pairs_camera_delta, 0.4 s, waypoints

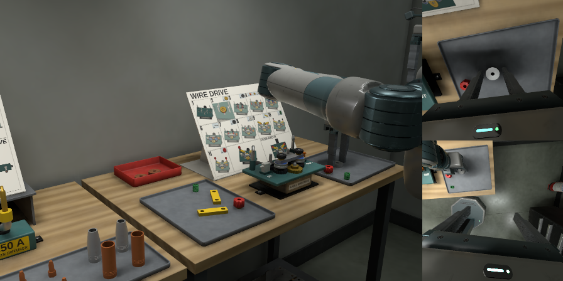R 697 -204 1331, -1 96 28, 89 -12 44, 128. L 442 72 1440, -1 96 28, 77 -17 62, 56. Base. Camera 499, 1 -96 -29

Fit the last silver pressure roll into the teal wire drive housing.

R: position x=+0 y=+0 z=+0 rotation rx=+0.1 ry=+0.0 rz=+0.0 | L: position x=+0 y=+4 z=+2 rotation rx=-0.1 ry=+0.0 rz=+0.0 grip=-56 | base forward=+0 left=+0 turn_left=+0.0
